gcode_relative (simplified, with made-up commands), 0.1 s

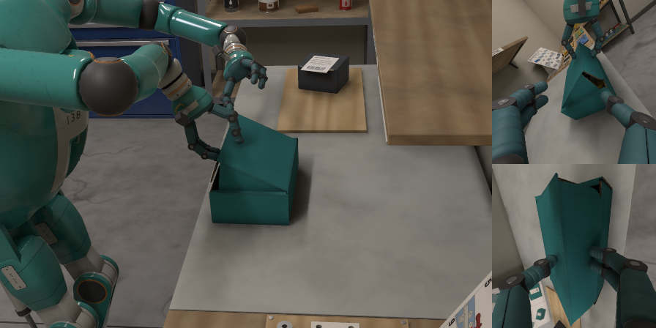R 476 -48 926, 56 -1 -83, -83 1 -56, 46, tips 0 -34 145, 12 30 146, -12 29 146. L 491 151 956, 23 -94 -25, -71 1 -70, 79, tips 0 49 145, 12 -47 147, -12 -48 146. Base. Camera 729 -1319 1602, -14 86 -49, 99 13 -6

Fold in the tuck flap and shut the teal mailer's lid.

T1 G91 G1 X0.8 Y-0.1 Z-1.2 A0.2 B-1.7 C0.0 S42.9
T1 M100 (middle) 0.0 -1.0 0.1
T2 G91 G1 X0.0 Y0.0 Z0.0 A0.0 B0.0 C0.0 S79.7
